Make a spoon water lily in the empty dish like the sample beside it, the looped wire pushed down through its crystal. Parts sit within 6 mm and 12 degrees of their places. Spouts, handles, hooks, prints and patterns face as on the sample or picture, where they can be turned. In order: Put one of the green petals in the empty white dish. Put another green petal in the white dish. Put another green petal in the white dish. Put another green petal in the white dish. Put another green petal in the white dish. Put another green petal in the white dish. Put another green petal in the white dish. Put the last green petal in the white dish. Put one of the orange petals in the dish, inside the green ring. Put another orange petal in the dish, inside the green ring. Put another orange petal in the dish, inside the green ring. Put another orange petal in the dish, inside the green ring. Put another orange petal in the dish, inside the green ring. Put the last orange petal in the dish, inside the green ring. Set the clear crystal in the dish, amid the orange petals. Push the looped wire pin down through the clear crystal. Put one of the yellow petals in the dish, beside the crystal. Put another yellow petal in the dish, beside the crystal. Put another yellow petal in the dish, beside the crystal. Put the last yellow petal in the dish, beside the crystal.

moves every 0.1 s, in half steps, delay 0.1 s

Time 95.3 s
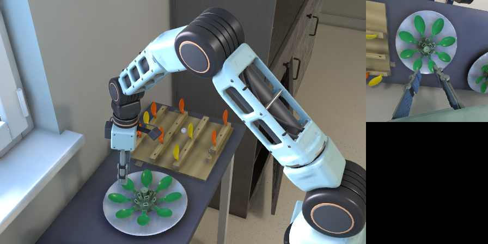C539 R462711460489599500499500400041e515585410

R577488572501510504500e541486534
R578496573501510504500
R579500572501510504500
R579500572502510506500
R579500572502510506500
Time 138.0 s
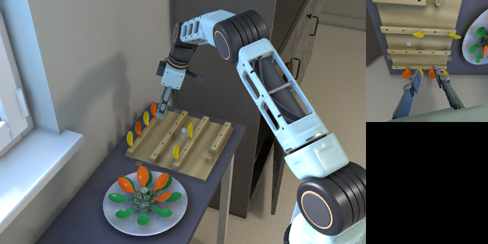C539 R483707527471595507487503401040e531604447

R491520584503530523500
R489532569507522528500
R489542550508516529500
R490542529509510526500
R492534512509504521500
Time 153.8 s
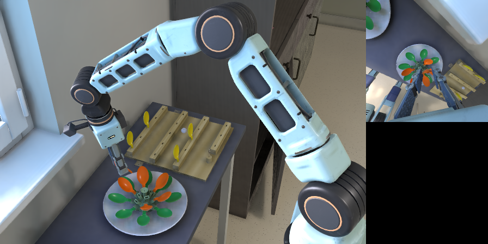C539 R459702455513598514451494587029e521587422

R498570453507484477500
R499568473507492484500
R500552490507496489500
R502532499
R500516503
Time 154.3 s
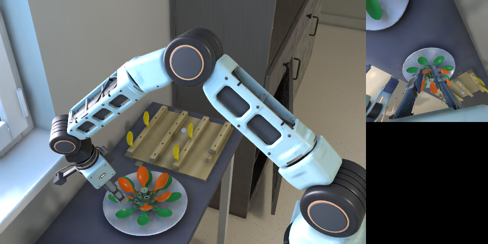C539 R458716441528593523436500577029e507598417

R500504500
hold
R500498500500500500500
hold
R500500500
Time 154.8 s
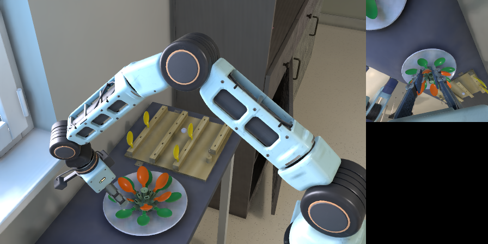C539 R458720441529593524436500577029e506599417

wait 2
R504504505
R508510506498502501500
R508510506
R505508506
R504508505
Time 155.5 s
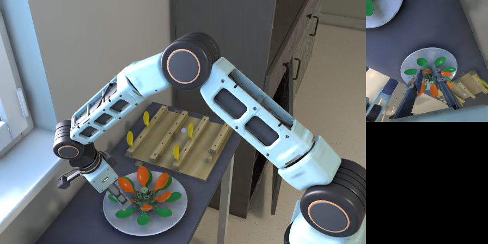C539 R459721443529593523437501578029e506600418

R505508503
R507508505
R508508506e504504512
R508510506
R508510506
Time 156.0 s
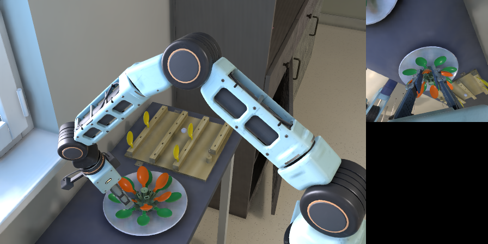C539 R461723444529593523437501578029e507600419

R505506503
hold
hold
R501502502500500500511
hold
hold
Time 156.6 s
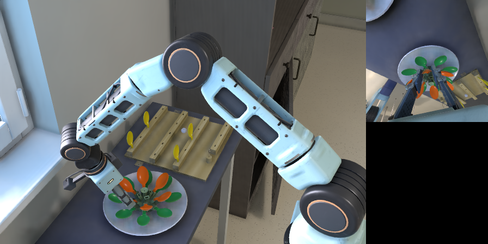C539 R462725445529593523437500577029e507601420

hold
hold
hold
R499480498497500503500
R501458502494500508500
R508438516493504513500
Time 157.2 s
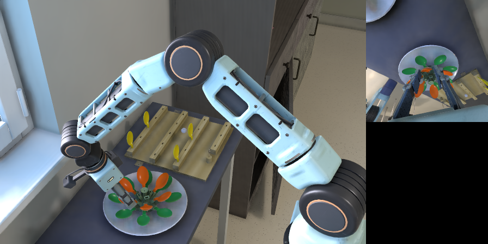C539 R462722445527594521437501577040e508600420

R517430533491510518487
R528442560492520519500
R537466583495528517500
R541484595497532515500
R543492597499532514500
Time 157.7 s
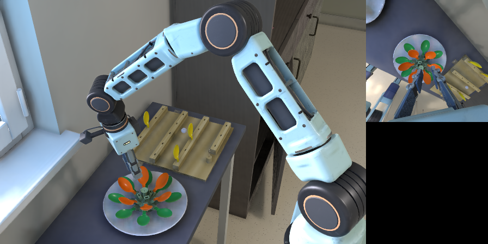C539 R469708460514598513451496587027e524587426

R544498595499532514500
R544500595499532514500
R544500595499532511500
R546500597499532511500
R546500597499532511500
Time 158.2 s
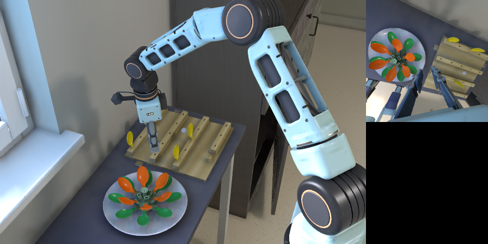C539 R480707486505600508481493598027e535588436

R546500597499532511500e538526544
R543500594499532511500
R546502597499532511500
R544502595498532510500
R543506597498532510500
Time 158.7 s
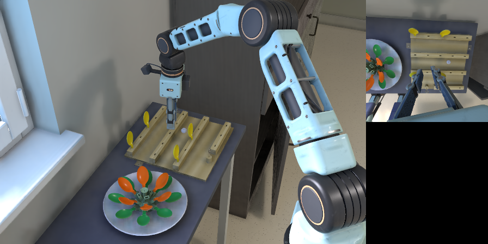C539 R493708513497600505512495599027e544596448

R539524592499530511500
R536544582499526511500
R526566564500520513500
R514580543502514512500
R502574522504508507500
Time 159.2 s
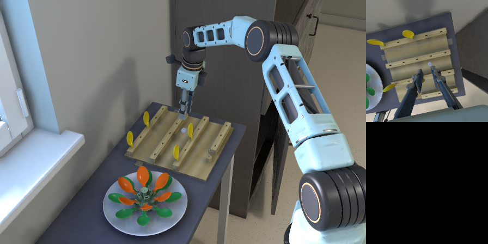C539 R502719535487599504536501593027e550613460

R496556508504502505500
R498532501
R500516500
hold
hold
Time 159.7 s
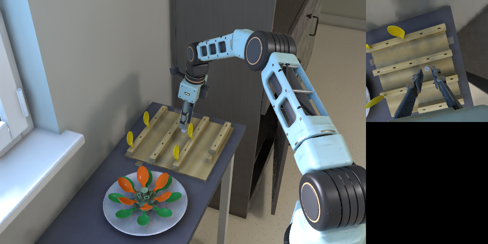C539 R502730537484599506538501592027e551621463

hold
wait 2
R500516500
R500530503
R497536503
R494530502
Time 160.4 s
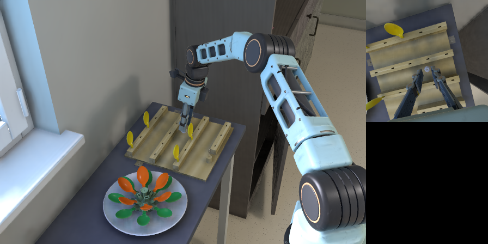C539 R502733537484599506538501592027e550623464

R496520501
hold
hold
R500500500500500500489
hold
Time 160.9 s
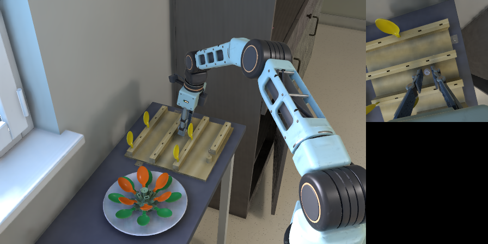C539 R501737537484599506538500592027e549627465

hold
hold
hold
hold
R500480500
R502458499
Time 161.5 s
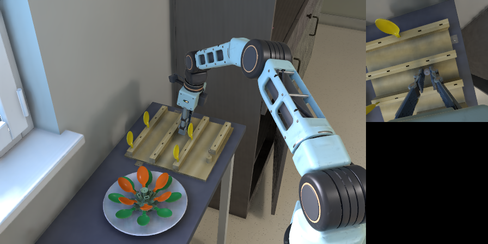C539 R501737537484599506538501592018e549627465

R500432497
R498416494
R495406484
R490406469499500498500
R482416450497500497500
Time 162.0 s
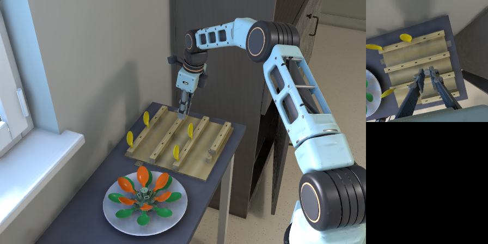C539 R500716535484599506538500592018e551614461

R478432432496500495500e500430459
R474450418496500495500e497432456
R471470407498500494500e489438452
R467488403498500494500
R468496400496500495500
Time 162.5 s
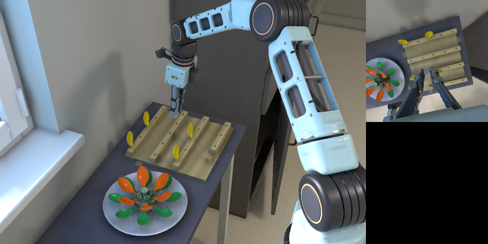C539 R494702513489599505538499592018e550594448

R469500402
R468500400497500497500
R468500400
R468500400
R469500402
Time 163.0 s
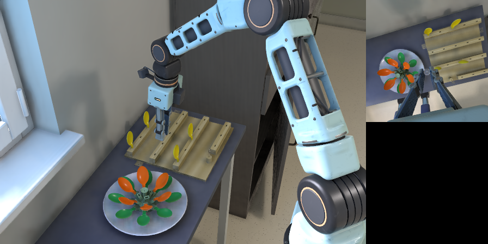C539 R485701486491600504538499592018e545582435

R466502401498500501500
R469512404500500503500
R469524409500498503500
R476546427499498506500
R483566447501500507500
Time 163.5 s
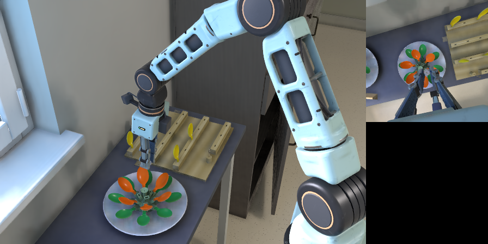C539 R476705460489599505538499593018e540576423

R491564474502500506500
R494550489502500506500
R500530497
R500512500
hold
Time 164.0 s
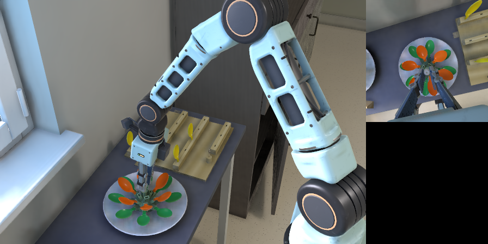C539 R475718454485599506538500592018e534580424

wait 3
R500500500
hold
hold
R500508500
R500516500
R500516500
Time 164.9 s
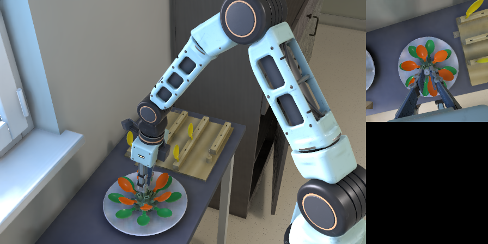C539 R475720454485599506538500592018e533580425

R501514502
hold
hold
R500500500
hold
R500500500500500500509
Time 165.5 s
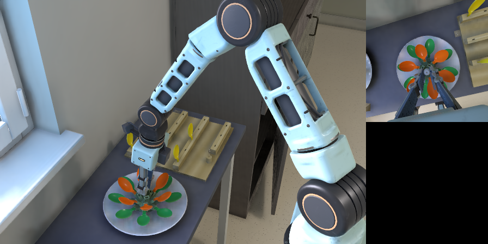C539 R475722454485599506538500592018e532582426

hold
hold
hold
hold
hold
R500480500499500498500
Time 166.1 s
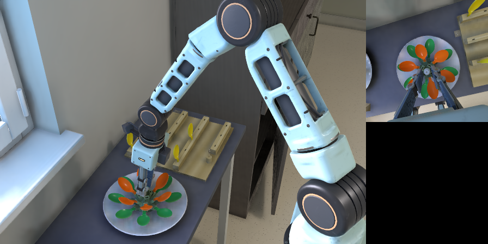C539 R475722454485599506538500592027e532582426

R503456503499500496500
R517440517496500493500
R534440532495500491500
R554458554495500491500
R571478571496500493500e544498529
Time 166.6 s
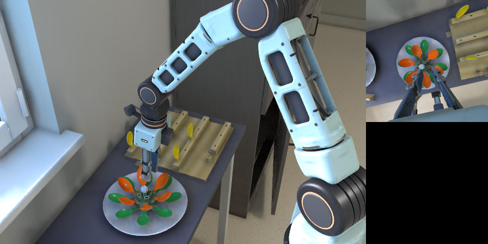C539 R480709459490599504538500593027e538577424

R579492578496500493500e542506536
R580498579496500493500e538510534
R576502575498500494500e534512532
R578502576499500496500
R580500579499500496500
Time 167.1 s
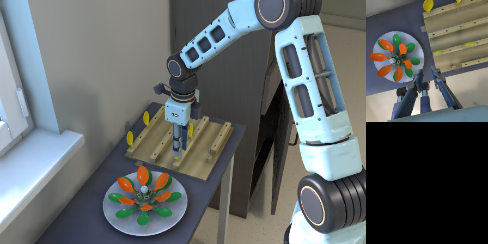C539 R501708480496600501538501593027e549579432

R578504573499500496500
R572520570501500494500
R562538560499500496500
R539550538
R517550517
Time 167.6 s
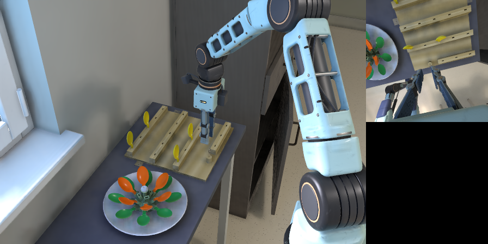C539 R520713499500600499538501593027e557585443

R504532505
R500514500502500499500
R499504498
hold
hold
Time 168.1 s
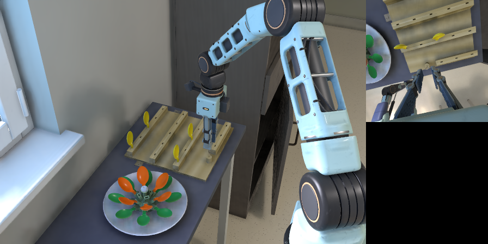C539 R521719500500600499538501593027e556589446

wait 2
R502516499
R502530499500502500500
R502536499
R501530502
R503518500
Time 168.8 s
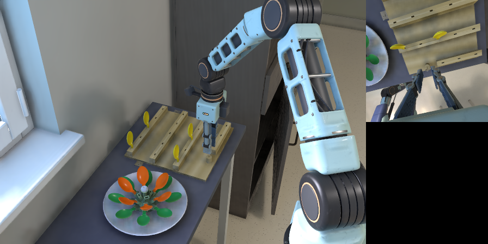C539 R521724500500600499539501592027e555592448

R500506500
hold
R500500500500500500473
hold
hold
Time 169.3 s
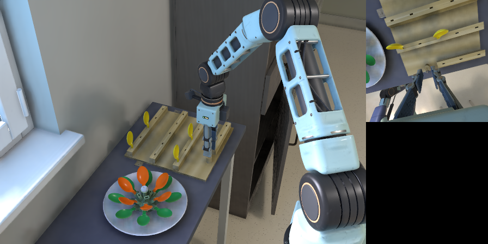C539 R522727500500600499539501592027e555593449

hold
hold
hold
hold
hold
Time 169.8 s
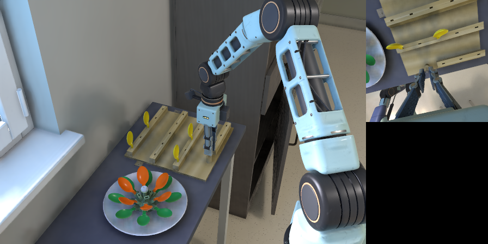C539 R522727500500600499539501592014e555593449

R500480500
R499458498
R497436497
R492422494
R477418478
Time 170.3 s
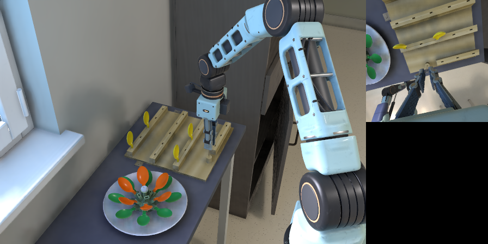C539 R521719500500600500539500592014e556589446

R460426460
R444446447499498498500
R433470436
R426488431500498500500e474484472
R425496430500498500500
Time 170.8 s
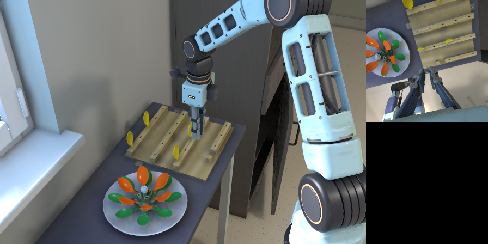C539 R509702488501600499538500592014e553579434

R425500430
R426502431500498500500
R426500429
R426500429498498501500
R430504433497498500500
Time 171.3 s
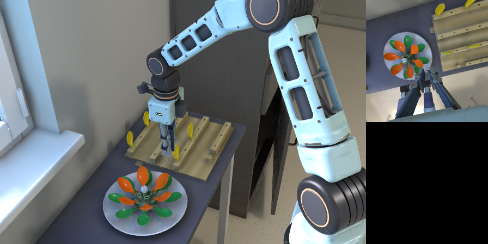C539 R489701469501600500537499593014e543577427

R436510441
R453518455
R470524473500498500500
R487518490
R497510497
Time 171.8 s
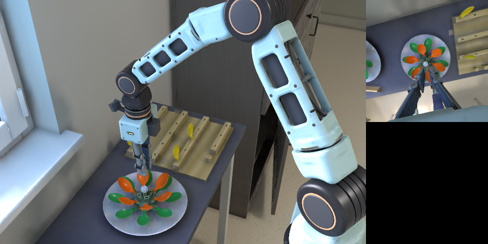C539 R475705455502600499535500594014e534579424

hold
R501502502
R498500501
hold
hold
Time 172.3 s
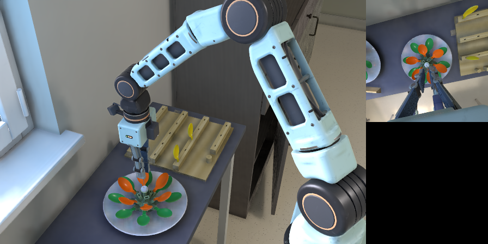C539 R474706455502600499535500594014e533580424

hold
R501508502498502501500
R501518502497502503500
R500520500
R499518498
R502518499
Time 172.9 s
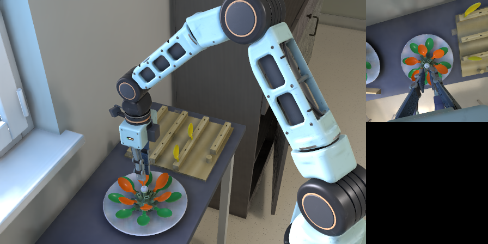C539 R474709455501600498536502593014e533581426

R500518500
R500520500
R500520500
R500522500
R500524500
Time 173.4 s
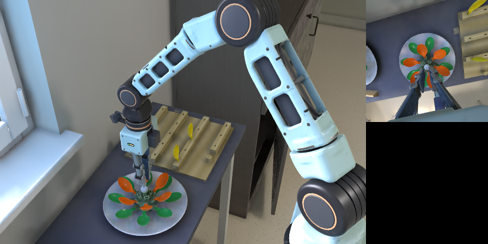C539 R474714455501600498536502593014e531583427

R500522500
R500520500
R500514500
hold
hold
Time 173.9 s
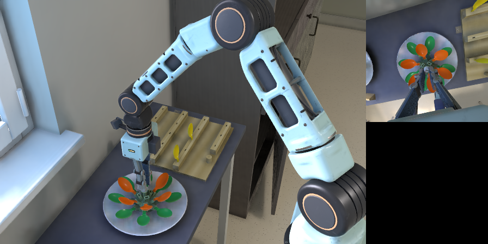C539 R474718455501600498536502593014e529586429

R500504500500500500513
hold
hold
hold
hold
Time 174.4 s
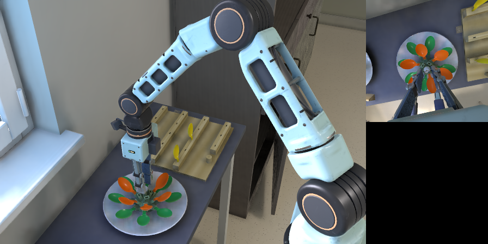C539 R474719455501600498536502593027e529586429

hold
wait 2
R500482500
R501462504
R513452525501500502500
R526454551501500502514
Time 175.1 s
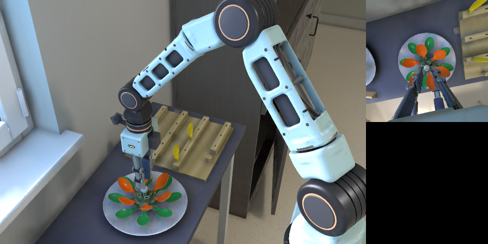C539 R475714455501600498536501593027e531584428

R537468573503500503500e542494523
R544484585503502503500
R548496590501502504500
R547498593
R547500593503500503500
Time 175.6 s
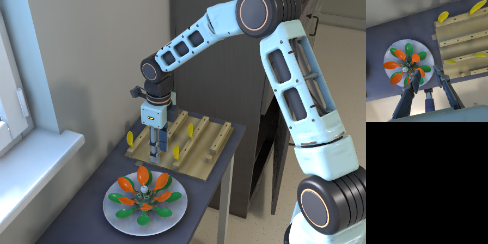C539 R486708477497600500536501593041e541583433

R547502593504502505500
R549500592504502505500
R548500590504502505500
R546500591504500505500
R545504590504500505500
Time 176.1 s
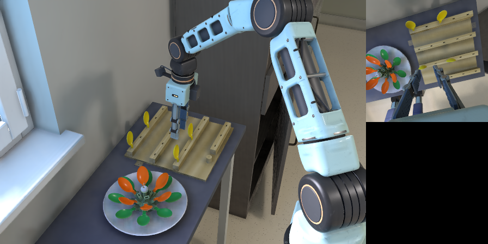C539 R499708502493600502538501593041e549588443

R544516585504502507500
R537530573505502509500
R522538549506500511500
R506540523505500509500
R501526507
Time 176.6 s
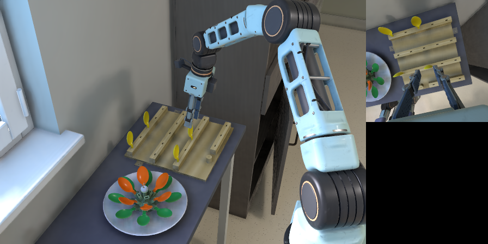C539 R507713521486599504538501593041e557598454

R500512503504500502500
hold
hold
hold
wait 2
R497512500
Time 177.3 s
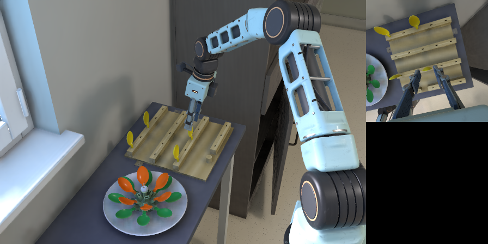C539 R507717522484598507538500593041e558600455

R496522501
R496528501
R496526501
R497522503
R497520503
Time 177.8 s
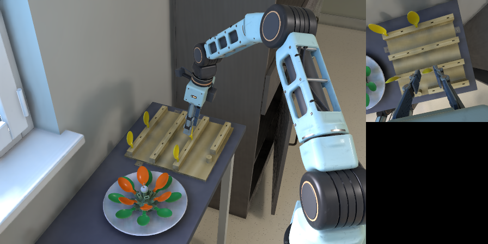C539 R507722522484598507538500593041e557603456

hold
hold
hold
R500500500498500501488
hold
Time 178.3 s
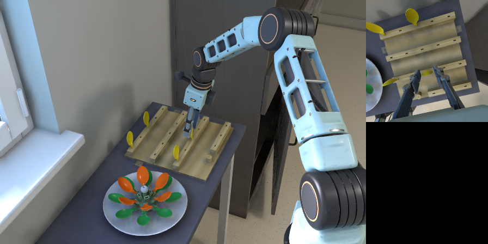C539 R506725522484598507538500593041e556605457

hold
hold
hold
hold
hold
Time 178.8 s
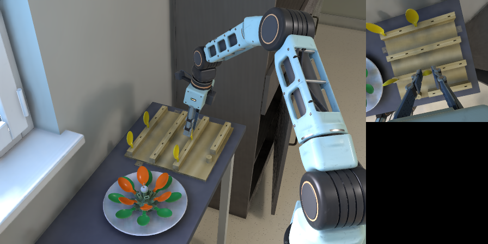C539 R506725522483598506538501593030e557605458

hold
R499482498
R497458500
R493432498499502498500
R487418490497506497500e500460474
R471420467496514495500
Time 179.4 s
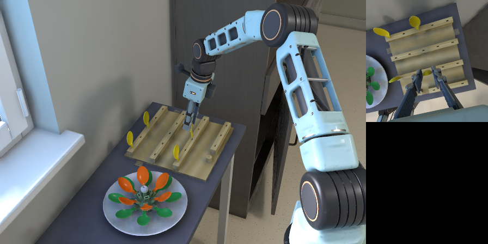C539 R506716522484598506538501592030e557600455

R458434442492522494500
R447458425490528490500
R445482416488532489500
R442494413488532489500
R444498412491532489500
